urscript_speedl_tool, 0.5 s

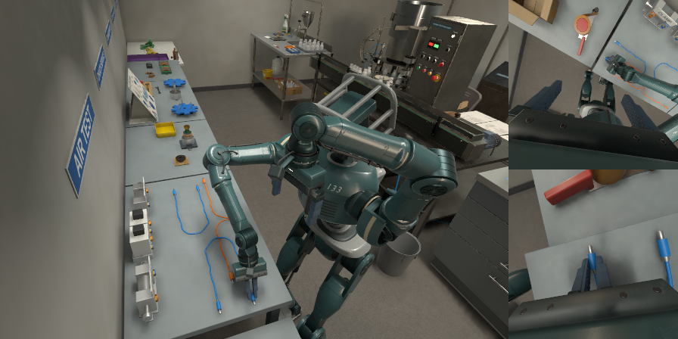R 36 937 574, 13 90 -41, -95 0 -30, 12. L 111 451 504, 0 100 0, -59 0 81, 110. Base. Camera 952, 3 58 82, 100 -5 0

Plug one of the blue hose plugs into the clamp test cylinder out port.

speedl(in_tool([0.029, 0.017, -0.089, -0.07, 0.00, 0.13]), a=5) # right
rq_move(255) # right
speedl(in_tool([0.000, 0.000, 0.000, 0.00, 0.00, 0.00]), a=5) # left
rq_move(0) # left
set_base([0.000, 0.000, 0.000])
